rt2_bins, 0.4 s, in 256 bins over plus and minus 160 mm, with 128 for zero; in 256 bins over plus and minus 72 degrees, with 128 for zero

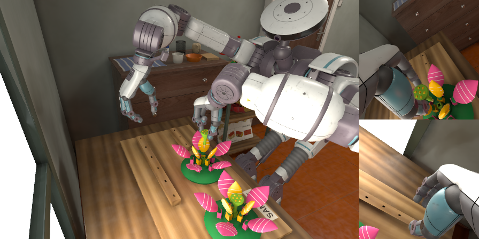R 811 7 246, -34 1 -94, 94 -2 -34, 40, tips 21 28 153, 34 88 154, 9 88 155. L 636 129 190, 2 0 -100, -3 100 0, 20, tips 22 -29 153, 23 -84 155, 8 -54 90. Base. Camera 1037 692 633, -40 -76 -50, -89 46 2

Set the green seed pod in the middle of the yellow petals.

0 128 128 128 128 128 128 168 128 128 128 128 128 128 128 128 128 127 129 106 128 129 128 218 128 128 128 128 128 128 128 128 128 128 128 128
